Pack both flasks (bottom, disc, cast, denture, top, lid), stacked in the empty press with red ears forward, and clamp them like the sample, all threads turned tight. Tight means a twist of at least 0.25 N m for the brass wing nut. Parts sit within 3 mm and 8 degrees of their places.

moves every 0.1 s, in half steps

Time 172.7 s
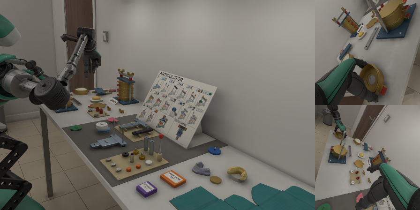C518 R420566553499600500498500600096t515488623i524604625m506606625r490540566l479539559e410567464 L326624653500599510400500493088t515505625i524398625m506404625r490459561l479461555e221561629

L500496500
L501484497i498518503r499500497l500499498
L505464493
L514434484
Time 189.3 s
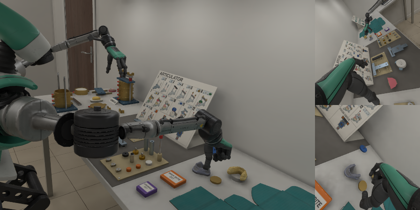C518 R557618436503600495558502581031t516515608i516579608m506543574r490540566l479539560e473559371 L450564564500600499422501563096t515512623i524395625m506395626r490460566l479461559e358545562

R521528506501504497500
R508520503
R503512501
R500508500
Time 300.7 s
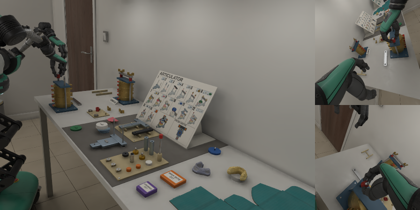C518 R357583615497600499556502583014t515530624i524559625m507559625r490543556l478542551e352517511 L336564671501600499405501532063t515493624i524414625m506414626r490459566l479461560e251570694

R500520500
R498516501
R500512500
R500508500
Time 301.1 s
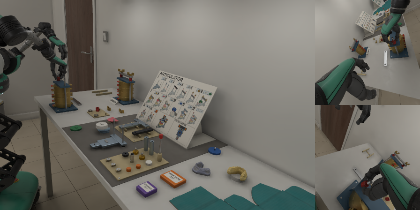C518 R357587615498600499556502583013t515530624i524559625m507559625r490543556l478542551e352517512 L336564671501600500405501532063t515493624i524414625m506414626r490459566l479461560e251570694

R499504498
R499502498
hold
hold
Rt501506499i499497499m500497499
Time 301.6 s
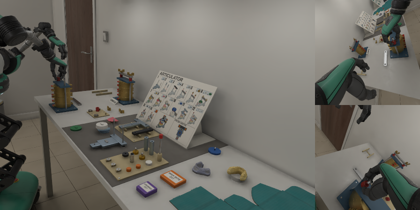C518 R357588615498600499556502583013t515530624i524559625m507559625r490543556l478542551e352518512 L335564671501600500405501532063t515493624i524414625m506414626r490459566l479461560e251570694

Rt500501500i500500501m500499500
Rt500499500i500501500m500501500
Rt500499500i500502500m500502500
Rt500498499i500502499m500503499
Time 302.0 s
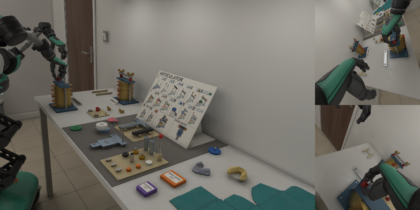C518 R357588615498600499556502583017t515528624i524560625m507560626r490543556l478542551e352518512 L335564671501600499405501532063t515493624i524414625m506414626r490459566l479461560e251570694

Rt500497500i500503500m500503500
Rt500493500i500509500m500510500r500500503l500499502
Rt500495500r500499503l501498505
Rt500498500m499506500r500498507l500499504
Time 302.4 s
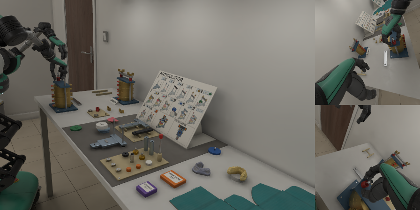C518 R357588615498600499556502583030t515523624i524568625m507569625r490542558l478540553e352518512 L335564671501600499405501532063t515493624i524414625m506414626r490459566l479461560e251570694

Rr500500504
R500496500r500499503l500500502
R500492500r500500502
R499486498r500500502
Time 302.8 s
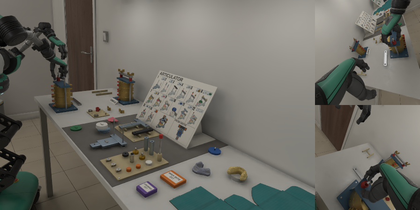C518 R357587615498600499556502583032t515523624i524570625m506570625r490541563l478540557e352518512 L335564671501600499405501532063t515493624i524414625m506414626r490459566l479461560e251570694

R499480498r500500502l500500502
R499468498r500500502
R497456499
R497454499r500499501l501500501e488488495
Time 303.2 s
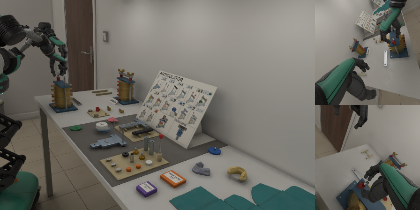C518 R357581615498600500556502583032t515523624i524570625m506570625r490541565l478540559e351517510 L335564671501600499405501532063t515493624i524414625m506414626r490459566l479461560e251570694

R500462500r500499501
R500472500l501499501
R500482500
R500488500
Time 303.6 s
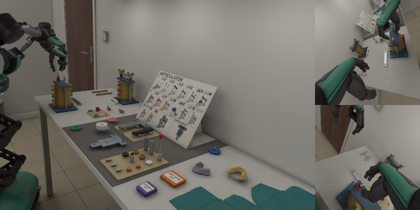C518 R357575615498600499556502583032t515523624i524570625m506570625r490540566l479539560e350515509 L335564671501600499405501532063t515493624i524414625m506414626r490459566l479461560e251570694

R500492500
R500494500
hold
hold
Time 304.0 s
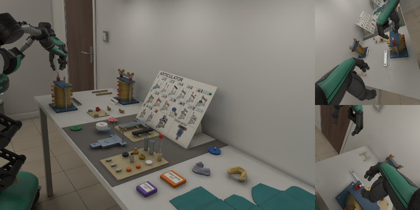C518 R357573615498600499556502583032t515523624i524570625m506570625r490540566l479539560e350515509 L335564671501600499405501532063t515493624i524414625m506414626r490459566l479461560e251570694

hold
R511500495500506500500t500499500i500502500m500502500
R526500489500514500500
R548500481499524498500
R566504475499530498500e494496492
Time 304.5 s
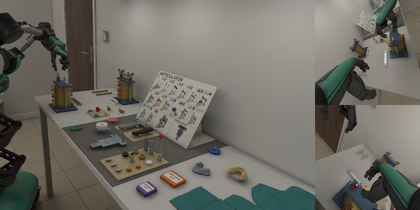C518 R360574613498600500561502579034t515523624i524572625m506572626r490540566l479539560e350515508 L335564671501600499405501532063t515493624i524414625m506414626r490459566l479461560e251570694

R574510473500534500500e496496495
R572514474500534500500e497498499
R569520473499534498500e500500504
R566528475497534499500e503502510
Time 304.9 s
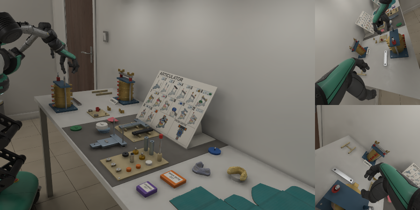C518 R377577607498600500581502559035t515522624i524572625m506572626r490540566l479539560e349515508 L335564671501600500405501532063t515493624i524414625m506414626r490459566l479461560e251570694

R564536475497534499500
R562542476500534500500
R558548478500534500500
R558554478499534498500
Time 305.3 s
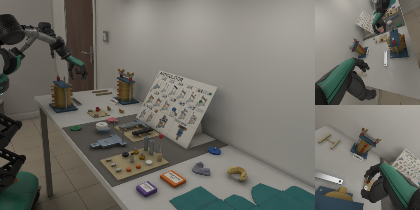C518 R391585602497600500593503537035t515522624i524572625m506572626r490540566l479539560e351517511 L335564671501600500405501532063t515493624i524414625m506414626r490459566l479461560e251570694

R561564479499534498500e513512531
R563570478499534498500
R564572475499536498500
R564574475499534498500e536552523
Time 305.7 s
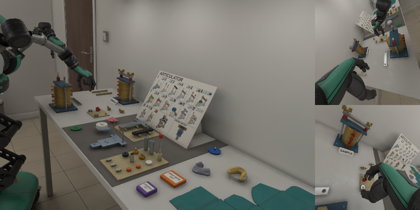C518 R404600597498600499599502512035t515522624i524572625m506572626r490540566l479539560e355521517 L335564671501600500405501532063t515493624i524414625m506414626r490459566l479461560e251570694

R565572477499534498500e542568513
R562568476500532500500e540572514
R547552482500524500500e529558508
R530534488499516498500e520544504
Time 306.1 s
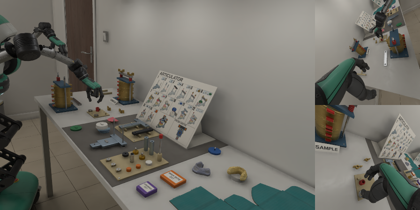C518 R416614593498600499600502491035t515522624i524572625m506572626r490540566l479539560e363535520 L336564671501600500405501532063t515493624i524414625m506414626r490459566l479461560e251570694

R517518494501510497500
R511512495499506498500
R505508497500504500500
R504504498
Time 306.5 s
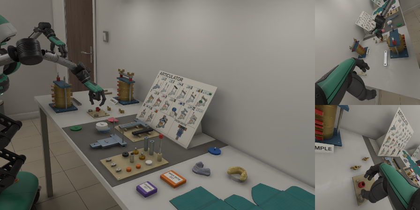C518 R419617592499600499599501485035t515522624i524572625m506572626r490540566l479539560e365539521 L335564671501600500405501532063t515493624i524414625m506414626r490459566l479461560e251570694

R502502499
R502502499
hold
hold
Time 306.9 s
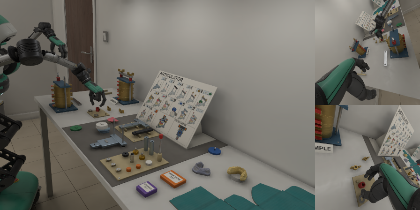C518 R420618591498600499599501485035t515522624i524572625m506572626r490540566l479539560e365539521 L335564671501600500405501532063t515493624i524414625m506414626r490459566l479461560e251570694

hold
R500504500501496497500
R502510499501494497500
R501518497501494497500
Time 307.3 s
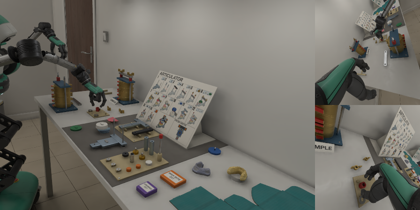C518 R420619591500600500599500487035t515522624i524572625m506572626r490540566l479539560e365540520 L335564671501600499405501532063t515493624i524414625m506414626r490459566l479461560e251570694

R502522499
R502520499500498500500
R500516500
R500510500
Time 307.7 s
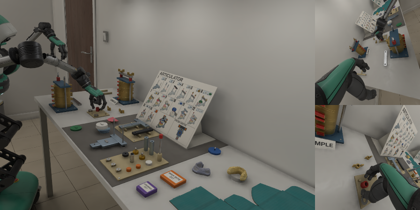C518 R420624591500600500599500489035t515522624i524572625m506572626r490540566l479539560e366542520 L335564671501600499405501532063t515493624i524414625m506414626r490459566l479461560e251570694

R500506500
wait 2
R500500500
hold
Rt500502500i500497500m500497500
Rt500505500i500495500m500495500
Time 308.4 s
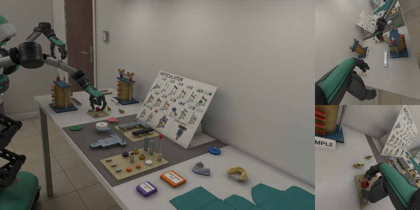C518 R420624591500600500599500489034t515523624i524571625m506572626r490540566l479539560e366542521 L335564671501600499405501532063t515493624i524414625m506414626r490459566l479461560e251570694

Ri500495500m500495500
Rt500504500i500495500m500494500
Rt500503500i500495500m500494500
Rt500503500i500495500m500494500
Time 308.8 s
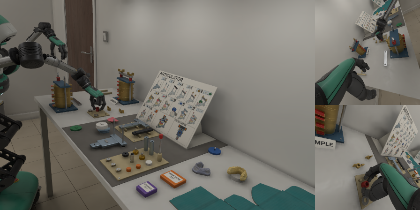C518 R420624591500600500599500489023t515527624i524566625m506565626r490540566l479539560e366542521 L335564671501600499405501532063t515493624i524414625m506414626r490459566l479461560e251570694

Rt500504500i500495500m500494500
Rt500504500i500495500m500494500
Rt500499500i500495500m500499499
Ri500494500m500500499
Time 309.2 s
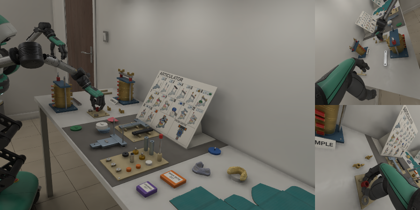C518 R420624591500600500599500489015t515529625i524559626m506560626r490540566l479539560e366542521 L335564671501600500405501532063t515493624i524414625m506414626r490459566l479461560e251570694

Rt500504499i499499499m500497499
Rt501511498i499499499m500494499r500501498l500500498
Rt501510498m500495499r500500497
Rt501510498i499497499r500500497l501500497
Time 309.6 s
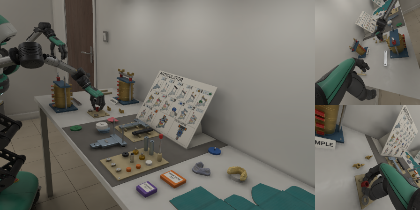C518 R420624591500600500599500489014t515530624i524559625m506559626r490540564l479539558e366542521 L335564671501600500405501532063t515493624i524414625m506414626r490459566l479461560e251570694

Ri499496499m500495498r500500497
Rr500500497l501501497
Rm500494497r500500497
R497498499t501510497r500500497l500500498
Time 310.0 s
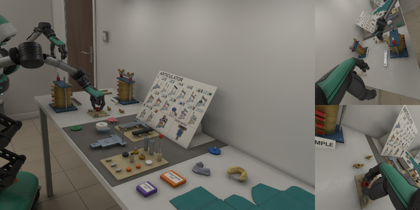C518 R420624591500600500599500489014t515530625i523559626m507559626r490540560l479540555e366542521 L335564671501600499405501532063t515493624i524414625m506414626r490459566l479461560e251570694

R492492497500498500500r500501497l500500498
R487480495500496500500l500500498
R477464494500494500500t500510497r500501498l500501498
R466450490500490500500i499495498e486462471
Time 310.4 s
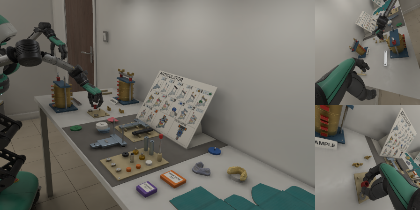C518 R417619590500600500600500492014t515530624i524559626m507559626r490541558l479540552e365540518 L336564671501600499405501532063t515493624i524414625m506414626r490459566l479461560e251570694

R455432486500486500500t500511497m499494497r499501498l500501499e479452457
R447420483500484500500m499493497l500501499e474450452
R443416483499484503500t500512497r500501499
R443414483499484503500r500502499l500501499
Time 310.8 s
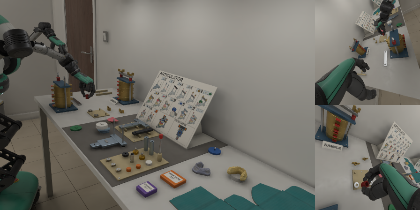C518 R406602587500600500600500503013t515530624i523559625m506558625r490542556l478541551e360530508 L335564671501600499405501532063t515493624i524414625m506414626r490459566l479461560e251570694

R442416482499484503500
R443416483498482501500e466466454
R441416484498480501500e464468453
R440416487501478502500e466476452
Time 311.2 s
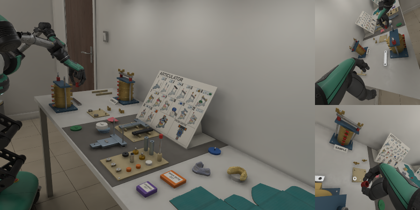C518 R393585583500600500599500517013t515530624i523559625m506558625r490543556l478542551e353523497 L335564671501600499405501532063t515493624i524414625m506414626r490459566l479461560e251570694

R439418490501474502500e469482455
R438426497499470503500e473486464
R444444508499468503500
R452464519499466503500
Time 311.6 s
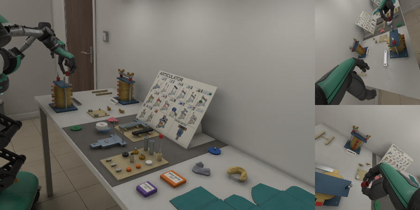C518 R382572583499600500594501535013t515530624i523559625m506558625r490543556l478542551e348520489 L335564671501600500405501532063t515493624i524414625m506414626r490459566l479461560e251570694

R462484527499466503500
R472498529501468502500
R482506522501476502500
R487508515501484502500
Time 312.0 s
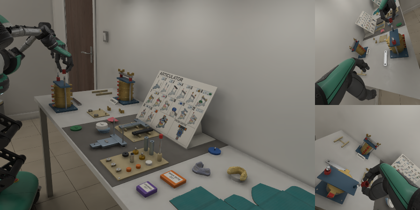C518 R376571589498600499583502556013t515530624i523559625m506558625r490543556l478542551e349521490 L335564671501600499405501532063t515493624i524414625m506414626r490459566l479461560e251570694

R491510509500490500500
R495510504500494500500
R498508501
R500506500
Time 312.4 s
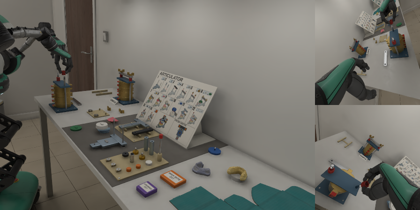C518 R375573590498600499581503559013t515530624i523559625m506558625r490543556l478542551e350522490 L335564671501600500405501532063t515493624i524414625m506414626r490459566l479461560e251570694

R500504500
hold
hold
hold
R502502499502500499500
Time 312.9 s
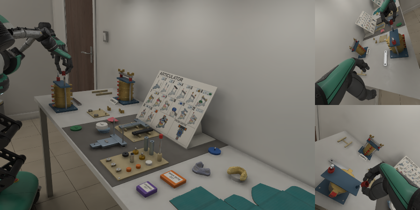C518 R375573590498600499581502559013t515530624i523559625m506558625r490543556l478542551e350522490 L335564671501600500405501532063t515493624i524414625m506414626r490459566l479461560e251570694

R503506501
R503508501501500497500e496496502
R501508502
R500508500t499512497i500496499m500493497
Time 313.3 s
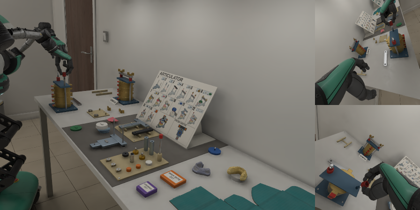C518 R375575590499600500581501559013t515530624i523559625m506558625r490543556l478542551e350522490 L335564671501600499405501532063t515493624i524414625m506414626r490459566l479461560e251570694

R500510500
R500508500
R500506500
hold
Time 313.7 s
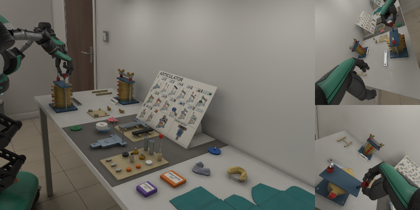C518 R375577590499600500581501559013t514530624i524558625m507559625r490543556l478542551e350523490 L335564671501600500405501532063t515493624i524414625m506414626r490459566l479461560e251570694

hold
hold
R499504498
R499510498
R500518500
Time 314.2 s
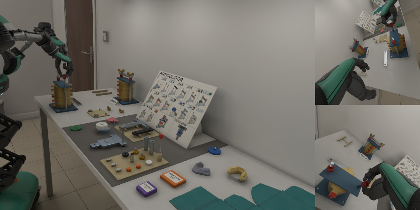C518 R375578590499600500581501559013t514530624i524558625m507559625r490543556l478542551e350523490 L335564671501600500405501532063t515493624i524414625m506414626r490459566l479461560e251570694

R500524500
R500528500
R500530500
R500528500
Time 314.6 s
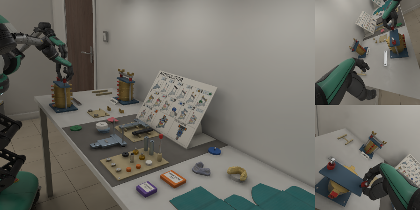C518 R375584590499600500581501559013t514530624i524558625m507559625r490543556l478542551e352525490 L335564671501600500405501532063t515493624i524414625m506414626r490459566l479461560e251570694

R500522500t501512497i499497499m499492496
R500514500e499498503
R500510500
R500508500
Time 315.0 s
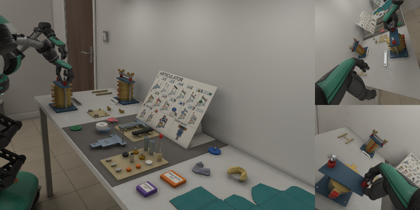C518 R375588590499600500581501559013t515530624i524559625m506558625r490543556l478542551e352525491 L335564671501600499405501532063t515493624i524414625m506414626r490459566l479461560e251570694

R500506500
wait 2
Rt500506499i500498500m500496499
Rt500499500i500499500m500499500
Ri500501500m500501500
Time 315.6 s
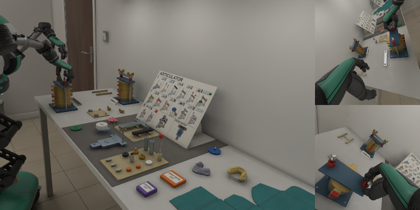C518 R375588590499600500581501559015t515529625i524559626m506559625r490543556l478542551e352525491 L335564671501600500405501532063t515493624i524414625m506414626r490459566l479461560e251570694

Rt500499500i500502500m500502500
Rt500499500i500503500m500503500
Rt500498500i500503500m500503500
Rt500493500i500510500m500510500r500498504l500499503
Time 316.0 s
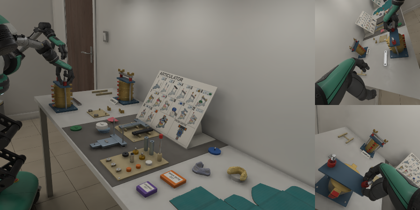C518 R375588590499600500581501559019t515527625i524561626m506561625r490543556l478542551e353525491 L335564671501600499405501532063t515493624i524414625m506414626r490459566l479461560e251570694

Rt500494500
Rt500497500r500498507l501498506
Rr500500504l500499503
Rt500501500r500500504l500500503
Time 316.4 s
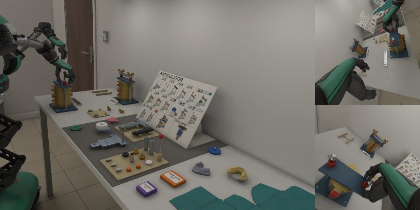C518 R375588590499600500581501559033t515522625i524570626m506570625r490541562l478540556e353525491 L335564671501600500405501532063t515493624i524414625m506414626r490459566l479461560e251570694

Rr500500502l500500502
R500496500r500500502
R499492498r500500502
R497486499l501500501
R497480499r500499501
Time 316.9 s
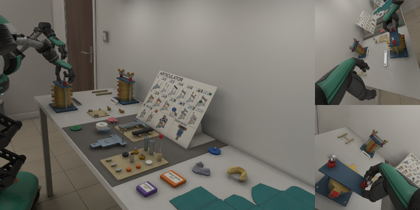C518 R375587590499600500581501559032t515523625i524570626m506570625r490541565l478540558e352525490 L335564671501600500405501532063t515493624i524414625m506414626r490459566l479461560e251570694

R499468498r500499501
R499458498l500499501
R498454501
R500462500
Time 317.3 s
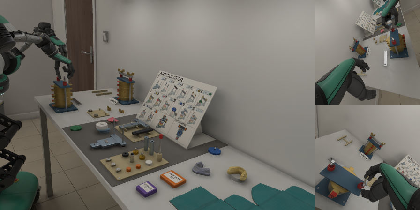C518 R375580590499600500581501559032t515523625i524570626m506570625r490540566l479539559e351524490 L335564671501600500405501532063t515493624i524414625m506414626r490459566l479461560e251570694

R500472500e491488500
R500480500
R500488500
R500492500
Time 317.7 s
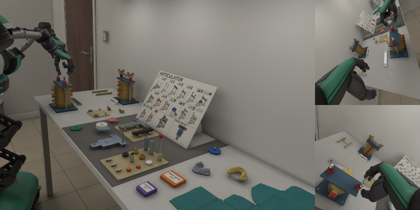C518 R375574590499600500581501559032t515523625i524570626m506570625r490540566l478539559e350522490 L335564671501600500405501532063t515493624i524414625m506414626r490459566l479461560e251570694

hold
hold
R499498498
hold
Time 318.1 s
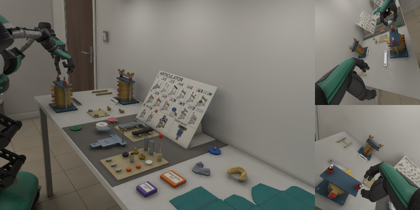C518 R375574590499600500581501559032t515523625i524570626m506570625r490540566l478539559e349522490 L335564671501600499405501532063t515493624i524414625m506414626r490459566l479461560e251570694

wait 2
Lt505497501i500496500
Lt531481499i501484498m500490501r500501504l500500501
Lt552457486i502461487m500467498r498491534l499500514
Lt549436468i502454478m499446486r494449554l492479540
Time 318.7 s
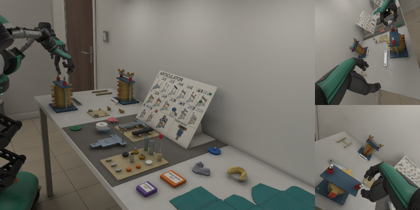C518 R375574590499600500581501559032t515523625i524570626m506570625r490540566l478539559e349522490 L335564671501600500405501532062t546475624i525396623m506401627r490461576l479462563e251570694

Lt519428455i501466480m498451481r493405532l483436537
Lt488442461m498471483r495411501l479422512
Lt481466476i500492492m499488489l487441488
Lt493490491i499499499m500496496l496477487
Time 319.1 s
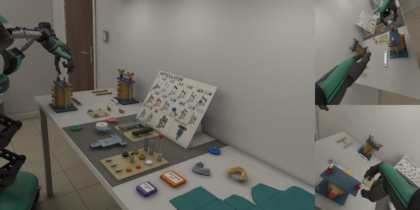C518 R375574590499600500581501559032t515523625i524570626m506570625r490540566l478539559e349522490 L335564671501600499405501532028t560400576i526361602m504352607r483365607l459387594e251570694

Lt498504503i494520516m499518511r500505504
Lt496521512i491555528m499572516r502543516l503521512
Lt484534514i492579521m501596487r505586497l511558510
Lt472544504i497569507m502577458r506585460l517575480
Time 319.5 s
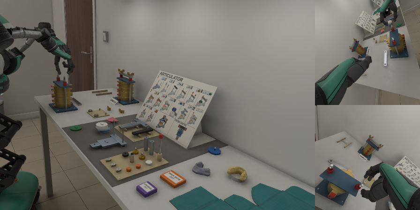C518 R375574590499600500581501559032t515523625i524570626m506570625r490540566l478539559e349522490 L335564671501600500405501532000t555410584i518396624m503399625r484390619l461394599e251570694

Lt470539494m505536454r505551451l514554458
Lt480525494i501516497m502508477r502514468l509521464
Lt489512496m500502493l503502485
Lt496502499i500503499m500501498r500500494l501500495
